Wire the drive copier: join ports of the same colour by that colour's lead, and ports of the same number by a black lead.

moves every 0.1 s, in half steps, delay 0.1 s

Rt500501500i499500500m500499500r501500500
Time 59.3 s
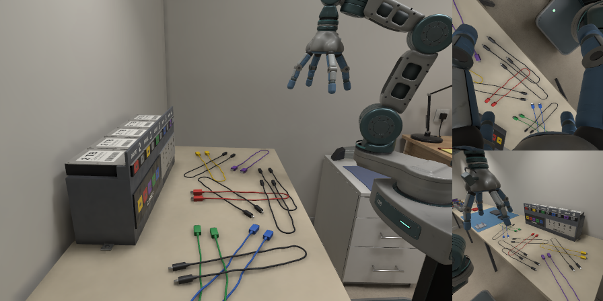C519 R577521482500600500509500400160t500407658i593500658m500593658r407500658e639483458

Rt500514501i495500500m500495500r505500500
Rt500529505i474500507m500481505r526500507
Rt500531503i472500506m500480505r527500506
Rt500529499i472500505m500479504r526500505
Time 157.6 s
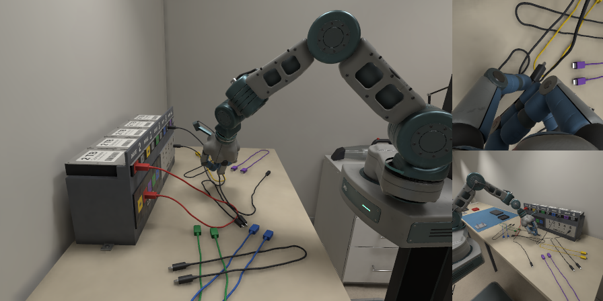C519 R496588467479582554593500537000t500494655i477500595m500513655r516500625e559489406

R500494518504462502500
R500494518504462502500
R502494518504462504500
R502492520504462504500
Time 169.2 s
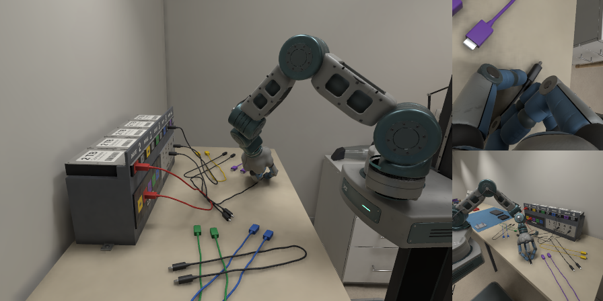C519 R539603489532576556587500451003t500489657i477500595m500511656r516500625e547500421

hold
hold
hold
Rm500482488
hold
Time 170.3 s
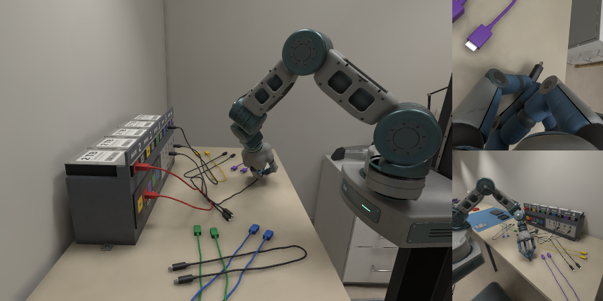C519 R539597488532577556587500451000t500495655i477500595m500509655r516500625e549496419

R495476494
hold
R500498500
hold
R498498500500498500500
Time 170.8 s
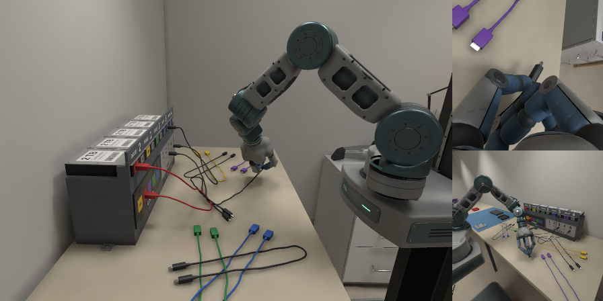C519 R538594487532577556587500451000t500495655i477500595m500509655r516500625e550494417

R488492495500488500500
R479486488500478500500
R472480481500468500500
R468476481502464500500
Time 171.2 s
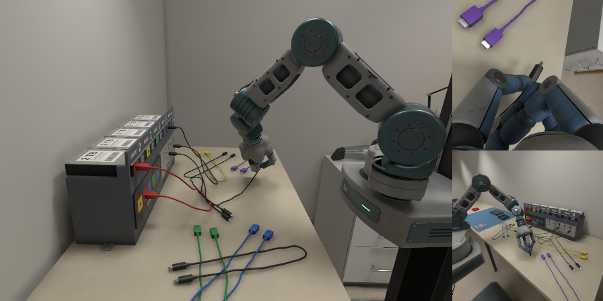C519 R534591485523577560593499464000t500495655i477500595m500509655r516500625e553491414

R466476481502462500500
R464476481500462500500
R464476481500462500500
R466476481500462500500
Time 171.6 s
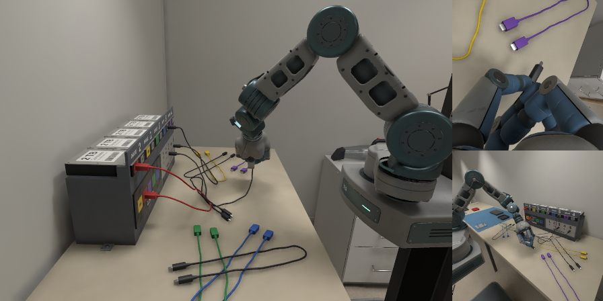C519 R525586481506576564600500491000t500495655i477500595m500509655r516500625e559487409

R466474481500462500500
R465474483500462500500
R465476483502462502500
R465476483502462502500
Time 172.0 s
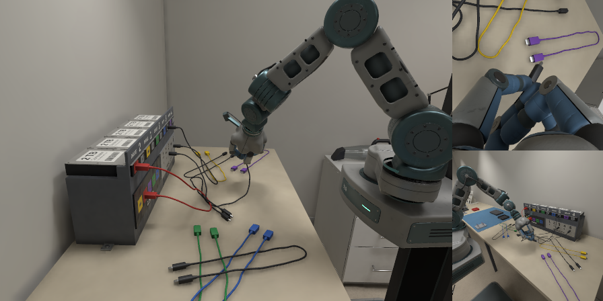C519 R518580477488576564598500520000t500495655i477500595m500509655r516500625e566482406

R463474483500460500500
R465476485500460500500
R465476485500462502500
R465476483500462502500e530492501
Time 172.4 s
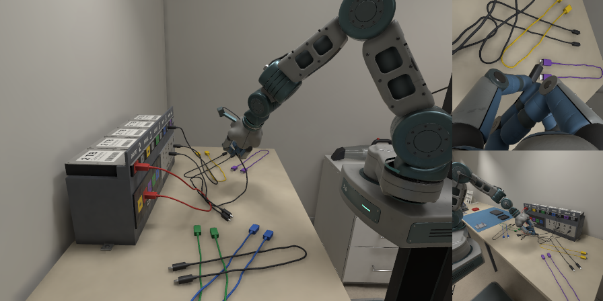C519 R509575473470575558588500547000t500495655i477500595m500509655r516500625e572478405

R463474485500462502500
R465474485500462500500
R465476487500462500500
R463476485500462502500
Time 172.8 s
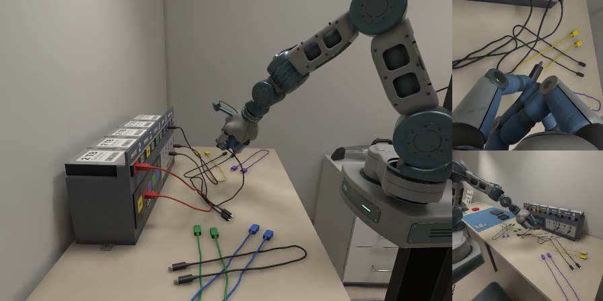C519 R501570469454575548572499570000t500495655i477500595m500509655r516500625e577476406

R463474485500462502500
R463474485500460502500
R463476487500460502500
R463476487500462502500
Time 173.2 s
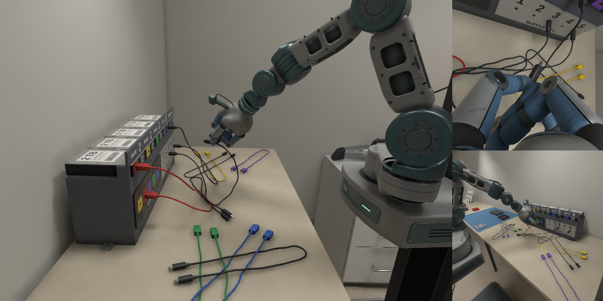C519 R493564466442574533549500587000t500496654i477500595m500510655r516500625e578475408

R463476487500462500500
R463476487500462500500
R461476487498462502500
R457476486498462502500
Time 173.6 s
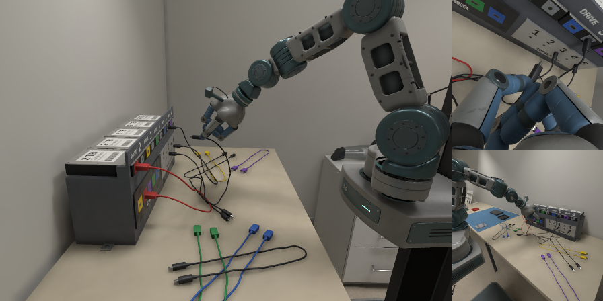C519 R485559462435574516523500597000t500496654i477500595m500510655r516500625e576476413

R443482491500468502500
R430490496500474502500e452528540
R432498500498484500500
R448502503
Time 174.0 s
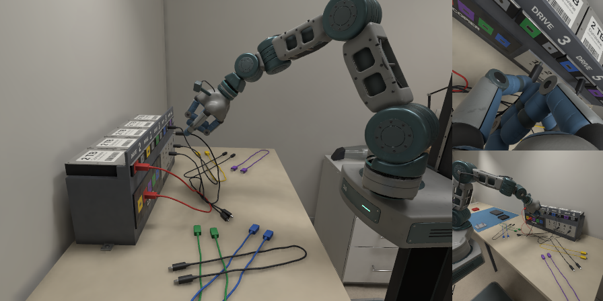C519 R471557461433574503504500600000t500496654i477500595m500510655r516500625e567481420

R472500502
R492500501
hold
hold
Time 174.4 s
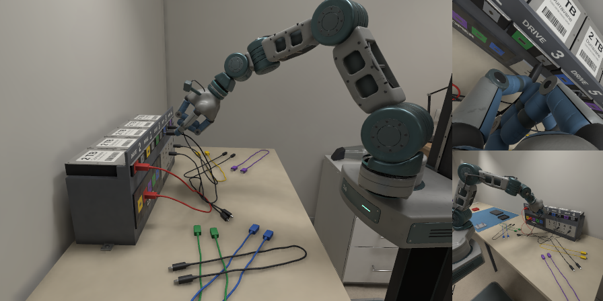C519 R468557461433574502504500600000t500496654i477500595m500510655r516500625e564482422

hold
hold
R494506501502500500500
R488512505
R485512507
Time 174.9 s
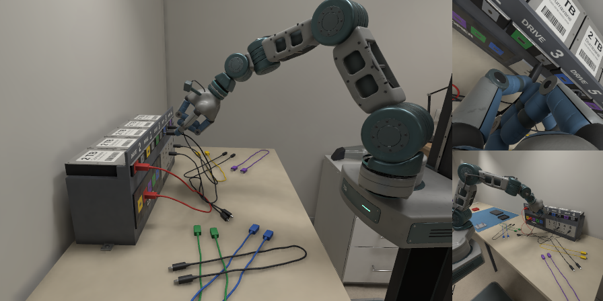C519 R467558461433574503504500600000t500496654i477500595m500510655r516500625e563482422

R490510505
R494506501
hold
R498500500
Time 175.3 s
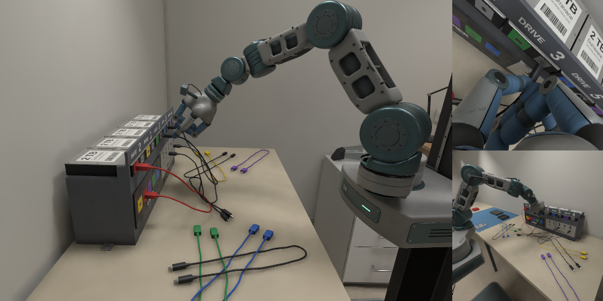C519 R465560462433574503504500600000t500496654i477500595m500510655r516500625e562483423

hold
hold
R496498500
R494498499
R490498497
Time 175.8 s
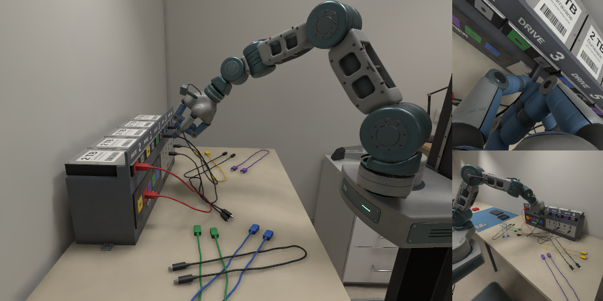C519 R465559462433574503504500600000t500496654i477500595m500510655r516500625e561483423

R484500497
R478500494
R475500492500498502500
R479502492
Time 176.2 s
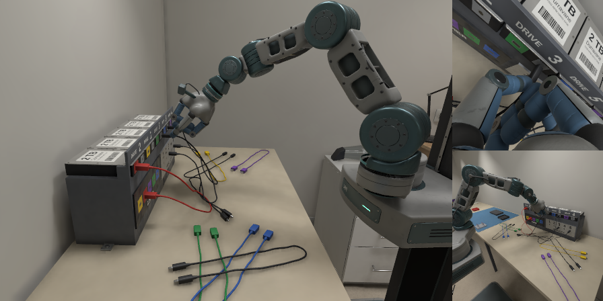C519 R463559462433574503504500600000t500496654i477500595m500510654r516500625e560484423

hold
hold
R494500497i500500501r502500497
R506500501
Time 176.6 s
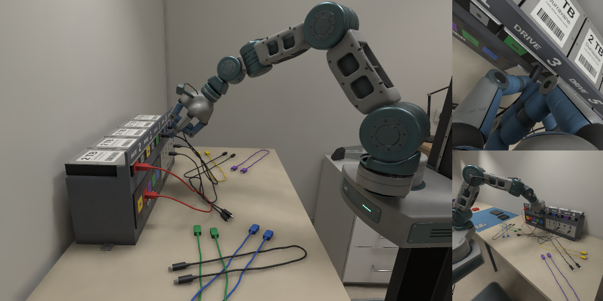C519 R463559462433574503504500600000t500497654i477500595m500510654r516500625e560484423

R508500501
Rr502500498
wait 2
Rt500497501m500499500
Rm500500501
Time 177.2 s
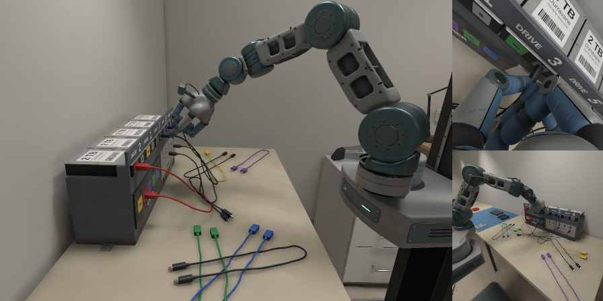C519 R463559462432574502503500600000t500497654i477500595m500510655r516500625e561483423

Rm500501501
Rt500497501m500501501
Rt500497501m500501501
Rt500497501
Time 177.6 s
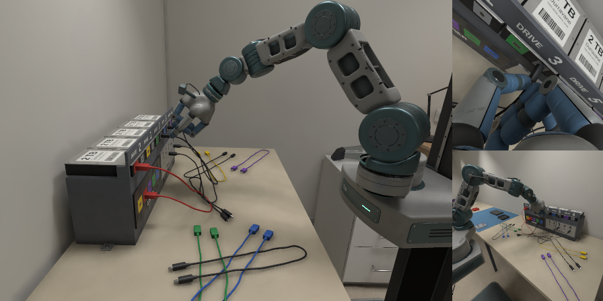C519 R464559462433574502503500600000t500492656i477500595m500512656r516500625e561483423

Rt500497501m500501501
Rt500497501
Rt500497501m500501501
Rt500497501
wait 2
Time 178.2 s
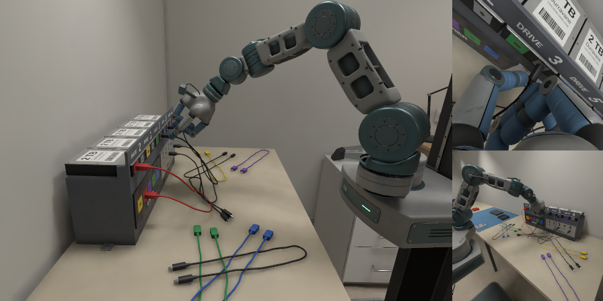C519 R464559462433574502503500600007t500487658i477500595m500512657r516500625e561483423

R524478502i499500503r504500495
R548460504500498500500
R550466498500484498500m500501500
R537490493500470496500
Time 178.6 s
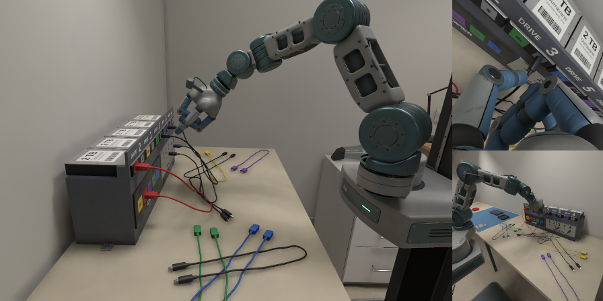C519 R471553462433574500499499600008t500486658i477500595m500513657r516500625e566480422

R521510494500462496500
R517516491500460496500
R513518489500460496500
R511520489500460496500e478526546
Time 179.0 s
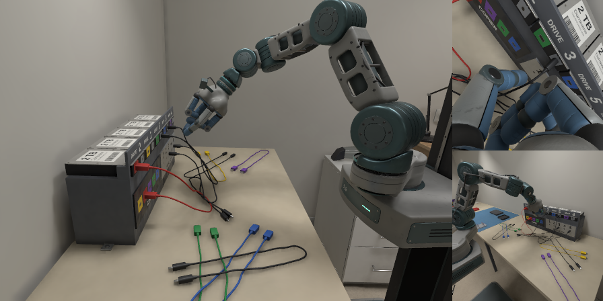C519 R475556459438576482471499596008t500486658i477500595m500514657r516500625e564482430

R511520491500460496500
R513518491500460498500
R513518489500462498500
R511518489500462496500
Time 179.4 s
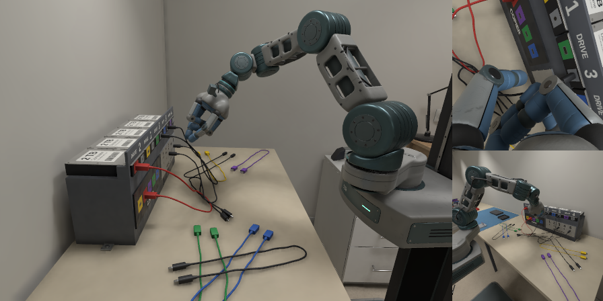C519 R478560457447578466445499584008t500486658i477500595m500514657r516500625e559487439

R511518487502460496500
R511520489502460498500
R511520489502462498500
R511518489502462498500
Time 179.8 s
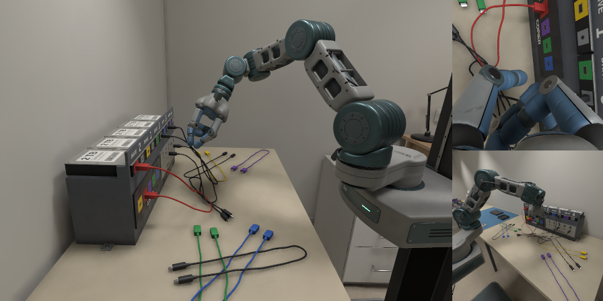C519 R481564454460579454424499564008t500486658i477500595m500514657r516500625e554491447

R509518487502460496500
R509518487502460496500
R511520487502462498500e470504527
R511520487502462498500e470496525
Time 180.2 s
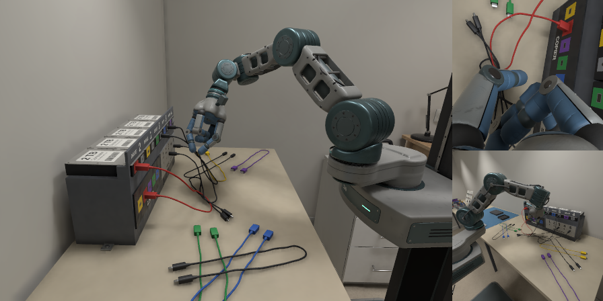C519 R484568451476581446408499540008t500486658i477500595m500514657r516500625e547494453

R511518487502462498500e472496522
R509518487504462500500e473500516
R511520485504462500500e473498514
R511522485504462498500e471504512
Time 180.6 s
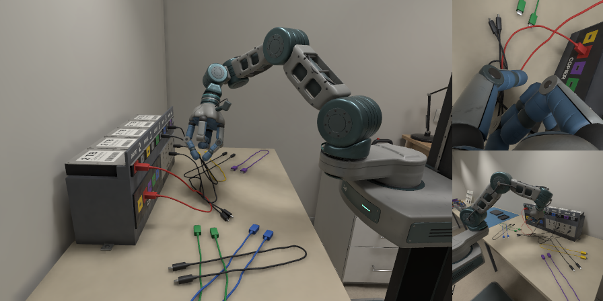C519 R486572448492582444401499512008t500486658i477500595m500514657r516500625e541494457

R511524487504462498500e471514506
R509524485504460500500e472512502
R512526483504460502500
R511528485504462500500
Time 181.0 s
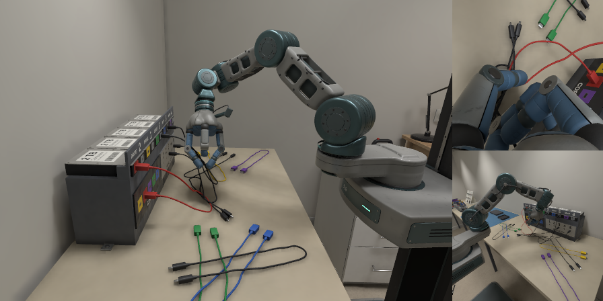C519 R489578445509584446401499483008t500486658i477500595m500514657r516500625e536496457

R511530485504462500500
R510532483504462500500
R510532483504462502500
R512532483504462502500
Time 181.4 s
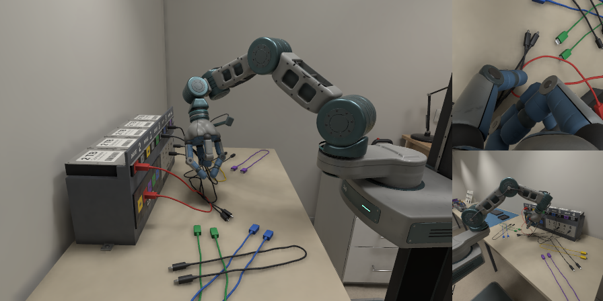C519 R492585442523585453410499456008t500486658i477500595m500514657r516500625e531502453

R511534485504462502500
R509534485504464502500
R509528487504472500500
R507518491502480500500
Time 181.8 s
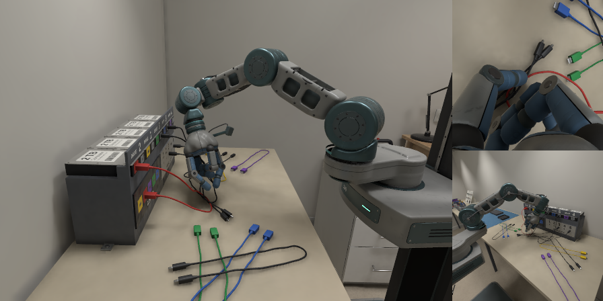C519 R494592439533586461424499435008t500486658i477500595m500514657r516500625e529509446

R502510496502490500500
R500504500
hold
hold
